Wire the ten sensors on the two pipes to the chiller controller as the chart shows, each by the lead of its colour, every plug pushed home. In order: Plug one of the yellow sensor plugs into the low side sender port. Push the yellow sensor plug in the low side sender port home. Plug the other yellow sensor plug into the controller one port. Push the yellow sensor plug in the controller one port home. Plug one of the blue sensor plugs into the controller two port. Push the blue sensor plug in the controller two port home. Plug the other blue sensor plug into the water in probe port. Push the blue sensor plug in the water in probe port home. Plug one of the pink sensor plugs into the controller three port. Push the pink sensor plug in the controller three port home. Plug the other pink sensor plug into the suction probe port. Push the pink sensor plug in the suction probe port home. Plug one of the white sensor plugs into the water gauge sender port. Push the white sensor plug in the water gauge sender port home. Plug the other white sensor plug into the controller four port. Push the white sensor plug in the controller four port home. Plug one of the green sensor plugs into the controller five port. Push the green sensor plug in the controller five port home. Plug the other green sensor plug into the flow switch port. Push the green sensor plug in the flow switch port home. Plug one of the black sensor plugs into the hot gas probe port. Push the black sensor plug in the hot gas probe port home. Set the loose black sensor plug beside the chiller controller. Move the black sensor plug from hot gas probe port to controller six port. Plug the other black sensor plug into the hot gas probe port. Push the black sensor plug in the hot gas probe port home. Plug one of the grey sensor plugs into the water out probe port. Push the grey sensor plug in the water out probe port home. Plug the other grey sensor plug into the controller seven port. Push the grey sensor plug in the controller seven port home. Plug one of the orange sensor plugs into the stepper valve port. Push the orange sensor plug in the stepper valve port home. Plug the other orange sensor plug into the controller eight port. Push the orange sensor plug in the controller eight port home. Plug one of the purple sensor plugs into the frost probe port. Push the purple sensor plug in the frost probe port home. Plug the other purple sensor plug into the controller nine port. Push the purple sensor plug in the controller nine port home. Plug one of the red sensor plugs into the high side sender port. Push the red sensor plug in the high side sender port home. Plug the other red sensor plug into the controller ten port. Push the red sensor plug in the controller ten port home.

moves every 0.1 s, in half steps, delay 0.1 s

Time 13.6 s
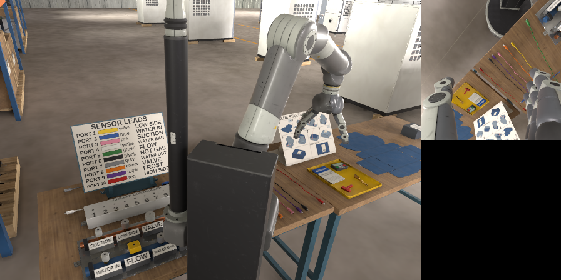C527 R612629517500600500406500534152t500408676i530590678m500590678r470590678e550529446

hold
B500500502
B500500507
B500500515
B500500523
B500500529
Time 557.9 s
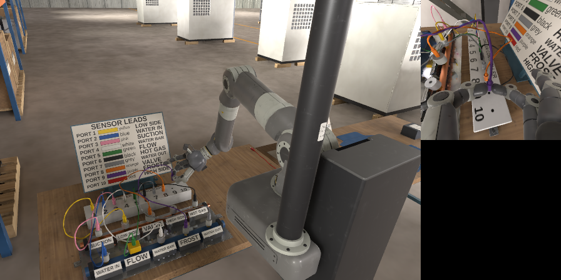C527 R462698536421558480476500597006t500482658i530593676m500511661r470593677e526574499

R511528502497500507500t500509494i500501500m500485491
R504528499499500504500t500508495m500486492
R500522498t500509495m500485491
R496514499
R491508497
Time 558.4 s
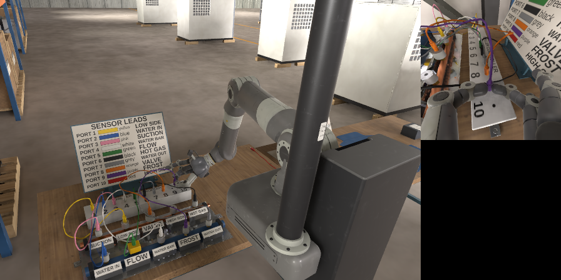C527 R464705536418553479475500597006t500482658i530595676m500511661r470593677e530583501

R489504498
R489500498
R491500497
R496502499
R498506500
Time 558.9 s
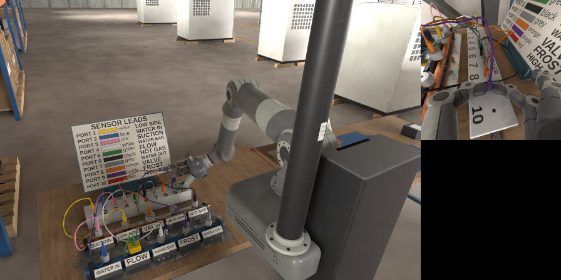C527 R461706536418553479475500597006t500482658i530595676m500511661r470593677e529585501

R500510500
R502512500
R502512500
R502514500t500511494m500483489r500501499
R502514498t500512493m500480487
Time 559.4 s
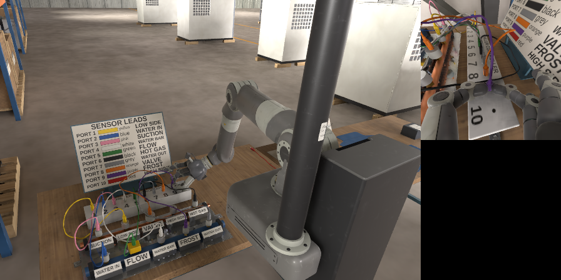C527 R461708536418553479475500597006t500482658i530595676m500511661r470594677e529587501

R502512498t500514492m500478485
Rt500515491m500475484
Rt500517489m500473481
Rt500518489m500472480
hold
R502510498500500498500
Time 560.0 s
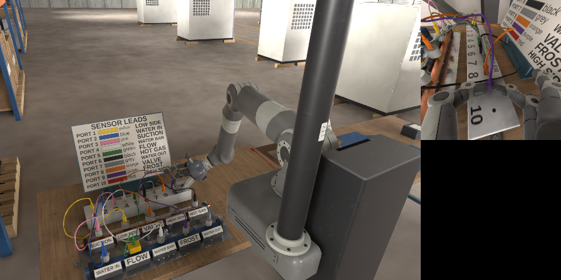C527 R461709536417552479476500597006t500482658i530595676m500511661r470594676e529588501

Rt500513492i500508496m500480486r500508497
Rt500504497i500520489m500495495r500516491
Rt500497500i500520488m500506499r500522487
Rt500496500i500516489m500508499r500519487
R500502500t500495500i500514489m500509500r500513491
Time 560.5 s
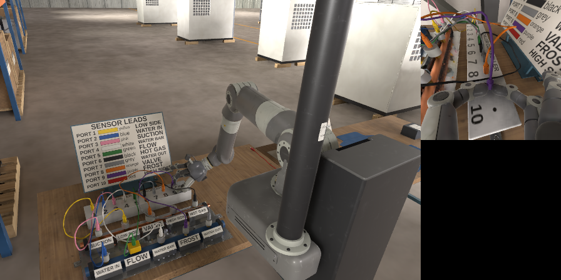C527 R461710536418553479476501597011t500481658i530614665m500515659r470615664e529588501

Rt500497500m500505500r500509493
Rr500506495
hold
Rm500499500
hold
R498498498
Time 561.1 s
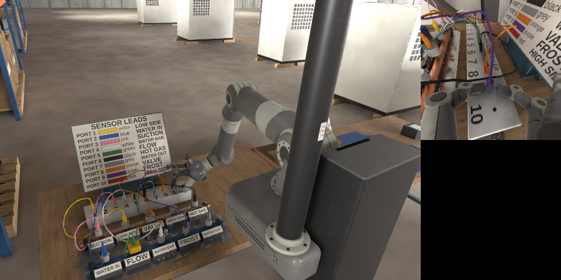C527 R461710536418553479476500597018t500478658i530624657m500520659r470624657e529588501

R495496497
R491494497
R489492498
R491492495
R493494497
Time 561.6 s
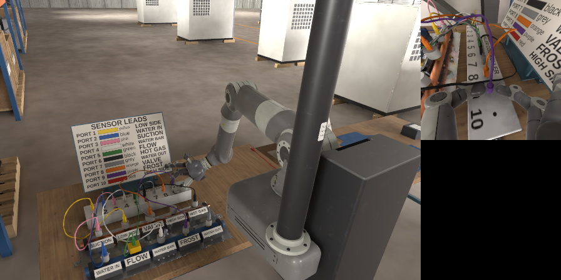C527 R460708535418553479476500597018t500478658i530624657m500519659r470624657e528587501

hold
hold
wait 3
Rt500505500m500496500
hold
Rm500496500
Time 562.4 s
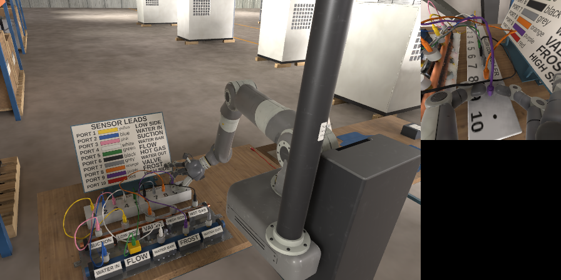C527 R459708535418553479476500597015t500480658i530624657m500518660r470624657e528586501

Rt500501500m500496500
Rt500502499i500500501m500495498r500499501
Rt500509495i500495505m500485492r500495505
Rt500515491i500493506m500477485r500493506
Rt500517490i500491508m500475484r500493506
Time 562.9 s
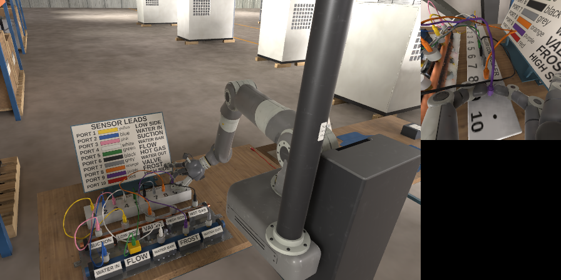C527 R459708535418553479476500597008t500482657i530622659m500514659r470623659e528586501

R500502498i500491507r500492506
R498504498i500492506r500492506
R498510498i500492506r500492506
R498516498i500494504r500492505
R500520498r500492505
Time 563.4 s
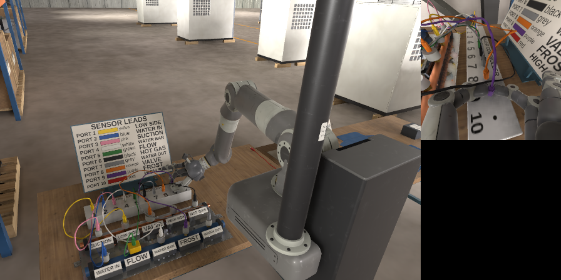C527 R459708535418553479476500597007t500484656i530610669m500514659r470611668e528587501

R500522498i500499501r500493504
R500518500i500498501r500493504e493514497
hold
Rr500495502
Ri500497501
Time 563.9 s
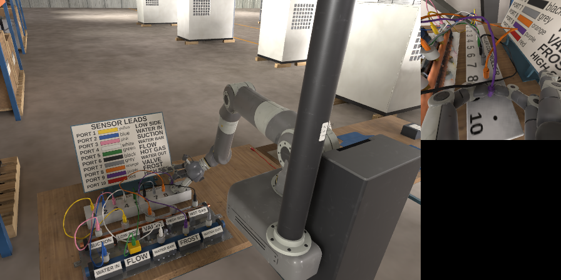C527 R458710535418553479476500597007t500484656i530605672m500514658r470600674e527588500

Ri500497502r500497501
R502512500i500496502r500496502
R502504500i500496502
R502500500i500498501
R502498500i500498501
R500498500
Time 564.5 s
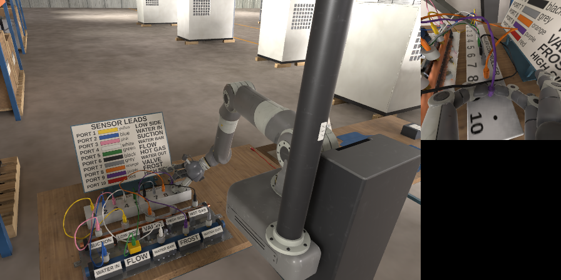C527 R459709535418553479476500597007t500484656i530600674m500514659r470595677e527587500

R500498500
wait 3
R500496500
hold
hold
Rt500513493i500501499m500477486r500503498
Rt500504497i500512493m500489493r500515492
Rt500494500i500520487m500504499r500524486
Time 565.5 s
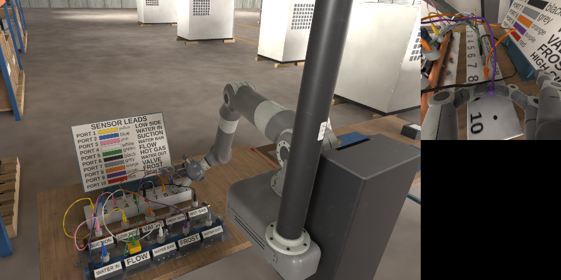C527 R459709535418553479476500597007t500484657i530599675m500514659r470596676e527587500

Rt500491501i500521485m500509501r500521486
Rt500491501m500510501r500515489
R502500498t500493501i500509493
Rt500497501m500503501r500509492
Rr500505496
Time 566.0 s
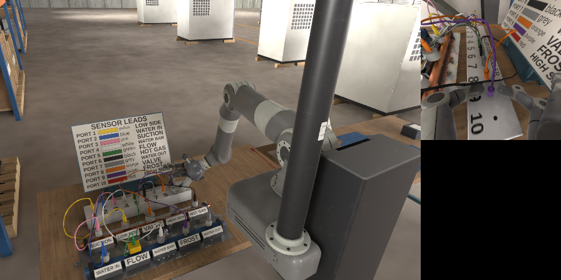C527 R458709535418553479476500597027t500474657i530624657m500524660r470621661e527587500

R504500501m500499500r500505496
R511498502
R521492506r500501499
R536484510r500501499
R551472516
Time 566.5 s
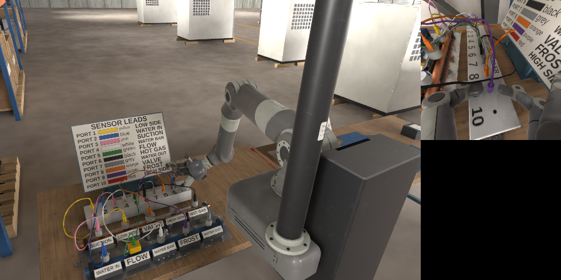C527 R462707536418553479476500597026t500474658i530625657m500523660r470623658e528586501

R563458522500502498500r500502498
R565440523501506494500
R563428524504508489500
R562420520505512483500e503400479
R563422514505518479500r500503497e490392465
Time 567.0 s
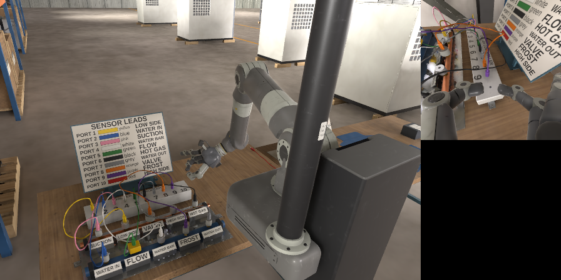C527 R479692542420559486482499598026t500474658i530625657m500523660r470623659e536570501

R570430508504520477500
R582442504504522473500
R589454499502522473500
R594464494502522473500
R598472493499522472500
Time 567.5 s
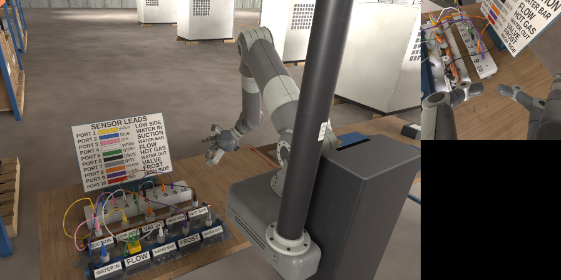C527 R502676543435576504503498600026t500474658i530625657m500523660r470622659e535542490

R600476491497522472500
R600480491497522472500
R600484491497522472500e482468469
R602484491495522472500
R600484491495522470500
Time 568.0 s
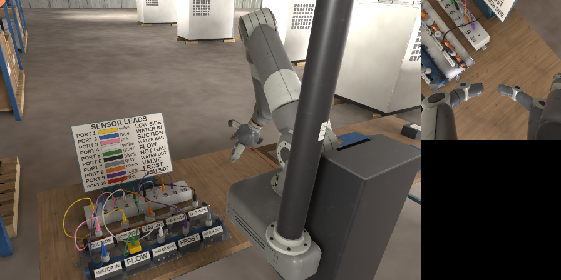C527 R531670541458590514524496597026t500474658i530625657m500523660r470622659e534529480

R602486491493524471500
R602486493491524473500
R602488493491524473500
R602488493489524471500e467516499
R600490493489524473500e465526506
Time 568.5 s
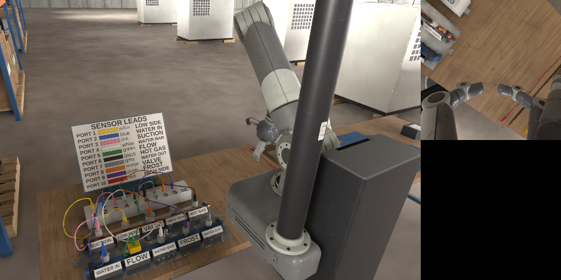C527 R560666538485598514545494589026t500474658i530625657m500523660r470622659e530525476

R600490493487522474500
R604492492485524474500
R603494495485524474500
R603498495485524474500
R603502495484524476500
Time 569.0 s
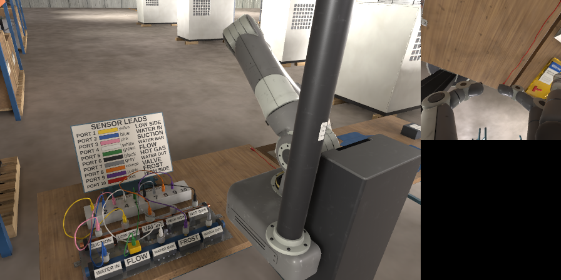C527 R589664536510599502563492577026t500474658i530625657m500523660r470622659e524534480

R601512495482524477500e498580549
R599524495482524479500e505590552
R590538495482524479500
R581554496483524481500
R571572498481524481500
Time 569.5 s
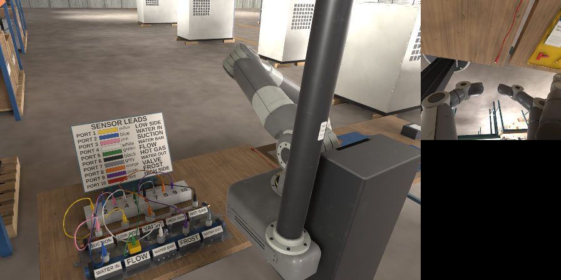C527 R616670534528594480578490562026t500474658i530625657m500523660r470622659e526557494

R559584498481524481500
R547592500481524483500
R540594499481522485500
R534590498482520489500e561616510
R526582500486516492500
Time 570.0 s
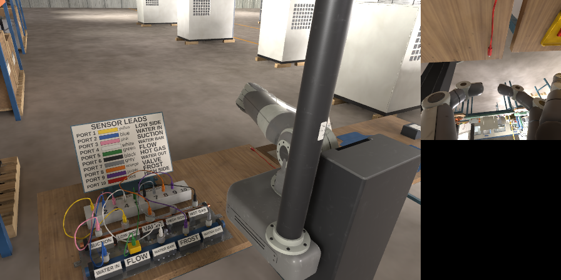C527 R631694533534583455589487544026t500474658i530625657m500523660r470622659e540591504

R518562499491510495500
R512538498495506497500
R506520499
hold
hold
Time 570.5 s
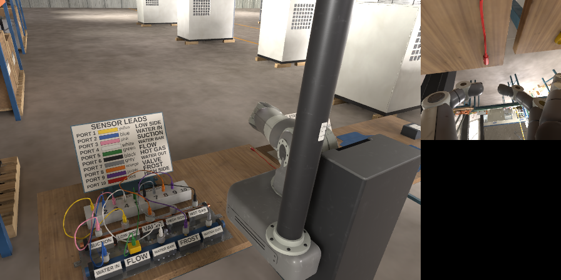C527 R635706533533578447592487538026t500474658i530625657m500523660r470622659e552608504

hold
R500500500
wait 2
R500510498
R500520498
R500536498
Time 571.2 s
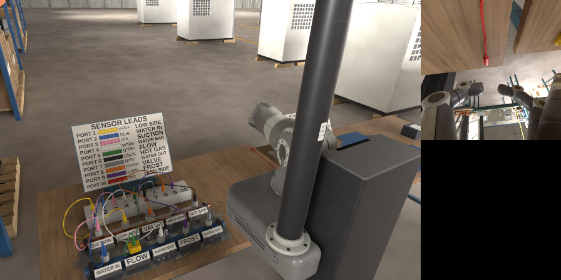C527 R635707533533578447592487538026t500474658i530625657m500523660r470622659e552609504

R500550498500498500500
R499558494
R497554496
R500542498
R500530500
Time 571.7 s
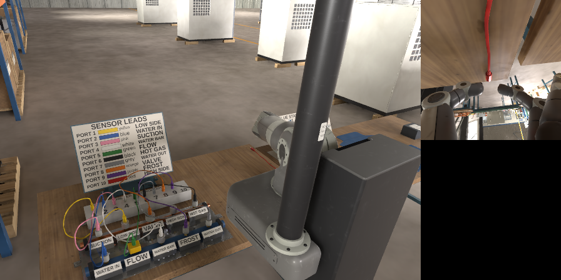C527 R635720532534578447591487538026t500474658i530625657m500523660r470622659e557617503

R500518500
R500508500
hold
hold
hold
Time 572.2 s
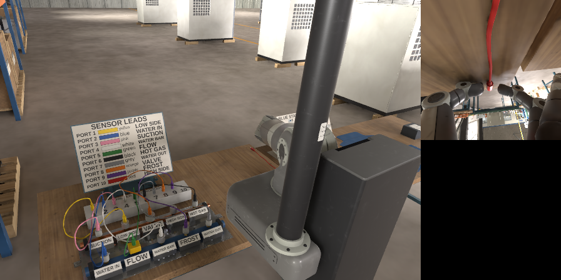C527 R635725532533578447591487539026t500474657i530625657m500523660r470622659e559620502

Rt500500501
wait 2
Rt500505501m500495500r500502498
Rt500505500
Rm500495500
Rt500503500m500495500
Rt500502501m500495500
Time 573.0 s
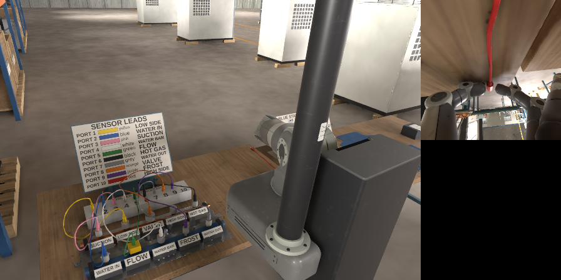C527 R634725532533578447591487539017t500478657i530625657m500518660r470621660e559620502

Rt500503501m500495500
Rt500503501m500495500
Rt500504500m500495500
Rt500504500m500495500
Rt500502498m500495497
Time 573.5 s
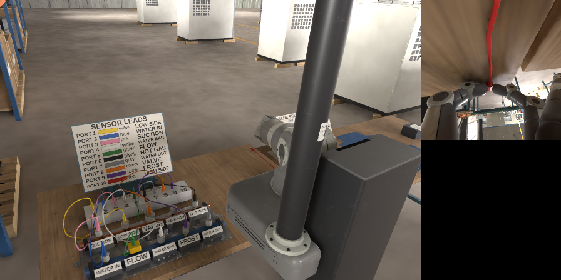C527 R634725532533578447591487539007t500482658i530625657m500512661r470621660e559620502

Rt500508495i500496503m500486490r500499500
Rt500513491i500493506m500477483r500496503
Rt500515491i500493506m500475482r500493505
Rt500517491i500492506m500474482r500494504
Ri500492506r500496503
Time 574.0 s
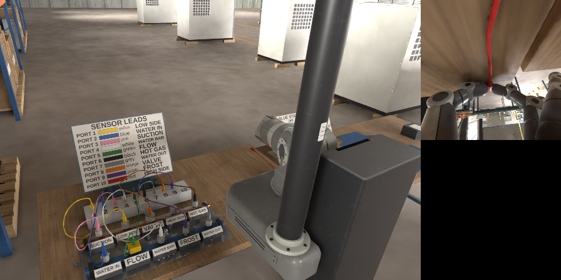C527 R635725532534578447591487539006t500482657i530618663m500512660r470612668e559620502

R500500500i500492506
R500496500t500516490i500492505m500473481r500501499
R502490498i500492505
R500482498t500513492i500492505m500477485r500499500
R498478500t500510494i500492505m500482488r500499500
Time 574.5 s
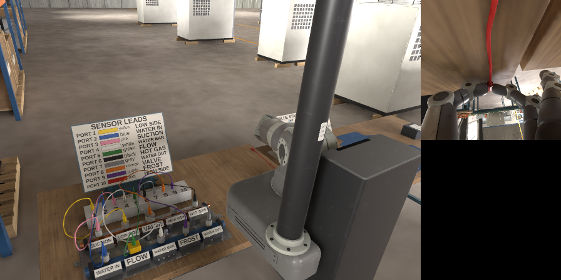C527 R635723531534578447591487539006t500483658i530605672m500512661r470604673e557618502

R498474502t500507496i500492504m500486492r500502499
R500470500i500496502r500505497
R500472500
R500478498i500499500r500505497
R500488498e492500499
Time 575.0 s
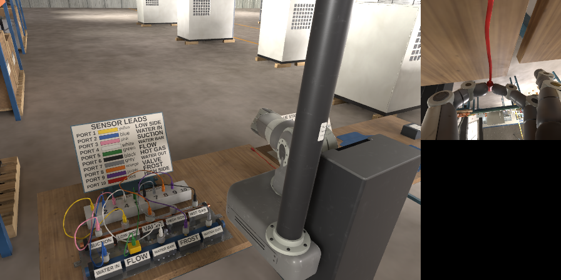C527 R635716532534578447591487539006t500482658i530598675m500512661r470605672e554613504

hold
Ri500498501
hold
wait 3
R500502500
hold
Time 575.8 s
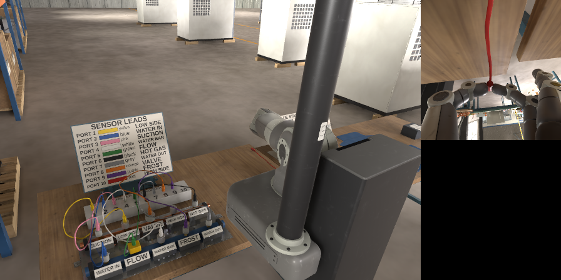C527 R635715532534578447591487539006t500482658i530595676m500512661r470607671e554614503

hold
hold
R496488499500498500500
R489476498500496500500
R479456495500490500500
R470440493500482502500
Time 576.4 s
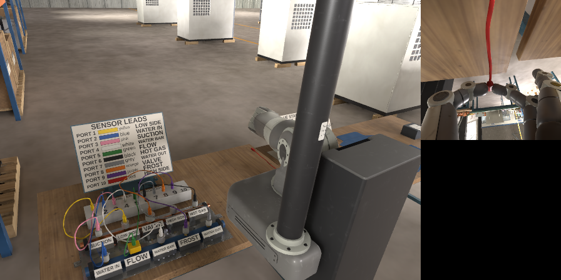C527 R634713531534578448591487540006t500482658i530595676m500512661r470607671e551612504

R462424492502474502500t500508495m500485490
R456416491502468502500t500508496i500499500m500485491
R451414488500466502500t500509495m500483489e402418474
R449416486500466502500t500511494m500481487e405422464
R447418487500466502500t500512493m500479486
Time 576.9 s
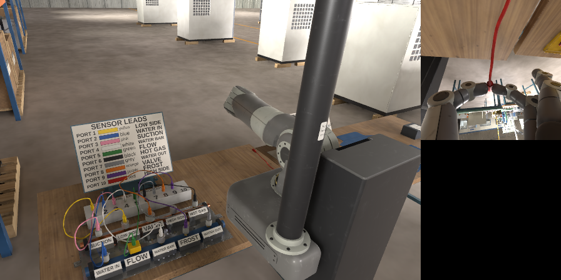C527 R623692529545580460578487562006t500482658i530594677m500512661r470607671e526591500

R441420486501466504500
R434428483501466506500
R426436482501466506500t500514491m500476483
R415446480501466506500t500515490m500474481
R409456479501468508500t500516490m500473480
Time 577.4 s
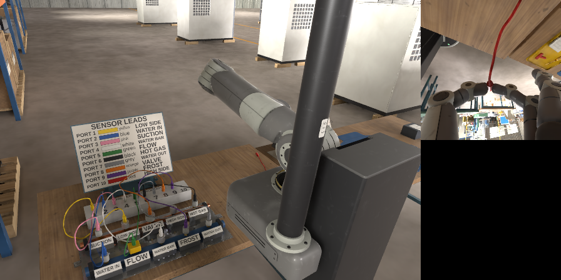C527 R606672525551583479553489584006t500482658i530594677m500512661r470607671e504565485

R407468477502468510500e458428418
R405476478502470512500e468432418
R401482476502472514500e483430424
R401488478501472516500e494430432
R401492478499474518500e506434438
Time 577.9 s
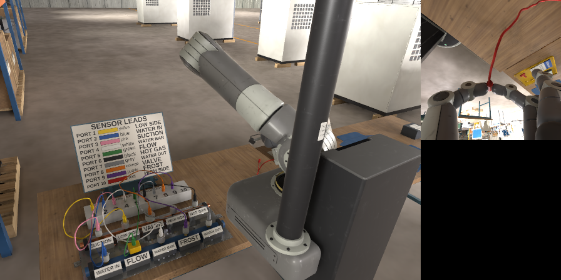C527 R576663519545589499522490597006t500482658i530594677m500512661r470607671e493539458

R401494478499476520500e515436445
R401496478500476522500e526436453
R401496478500478524500e536438461
R403496478498480527500e544442470
R403498480497482529500
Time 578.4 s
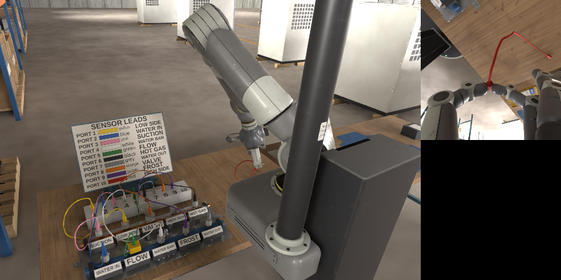C527 R550661513527596508503491600006t500482658i530594677m500512661r470607671e498525446

R401498480497484531500
R403498480495484531500
R405498480494484534500
R404498482494486536500e550476518
R406500484494490536500
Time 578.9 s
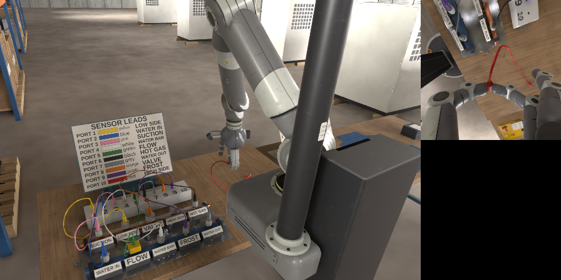C527 R522661507499600507487493599006t500482658i530594677m500512661r470607671e512513444

R408502483492492536500
R412504483492492536500
R414508484492492538500
R416512486490494538500
R418518486490494538500e505532556
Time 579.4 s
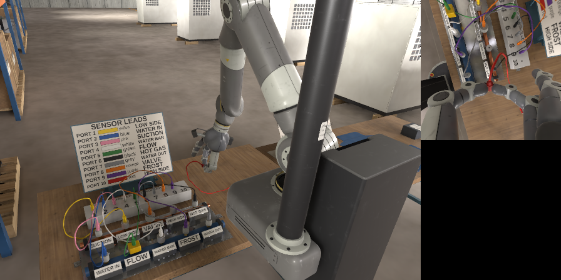C527 R496662502467594499480494598006t500482658i530594677m500512661r470607671e521512452

R425530486490494538500
R431542489490496538500
R444554491490498538500
R454566494490498536500
R467576496491498532500
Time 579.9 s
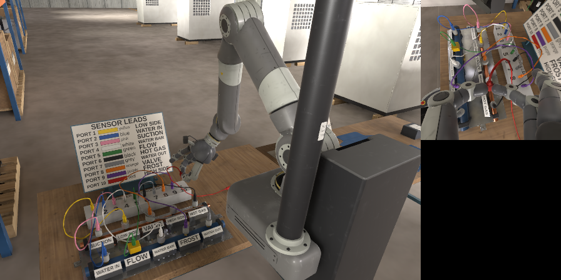C527 R475671497438577488476496597006t500482658i530594677m500512661r470607671e520526470

R475578496493500528500
R483568497494500521500
R489556498496500513500
R494538499499502506500
R496520499t500515491m500475482
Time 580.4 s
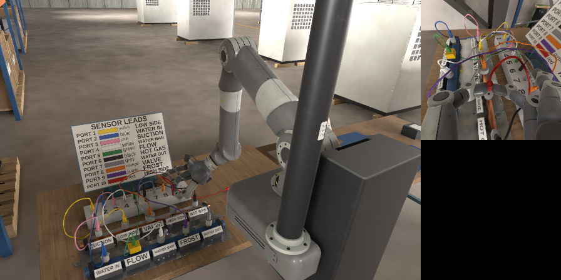C527 R467689496423561482474496596006t500482658i530594677m500512661r470607671e522550489

R500508500i500499500m500476484
Rt500512494i500497501m500481489r500498501
R502502502t500509495m500485492
Ri500499500r500499500
Ri500501500r500499500
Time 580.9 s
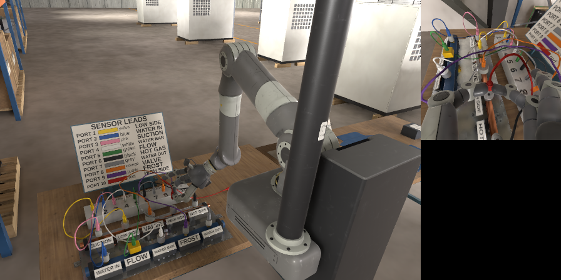C527 R467692496422560482475496597006t500482659i530592677m500511661r470605672e522553490

Ri500502499r500498501
Rr500495502
hold
Ri500501500r500496502
Rr500495502
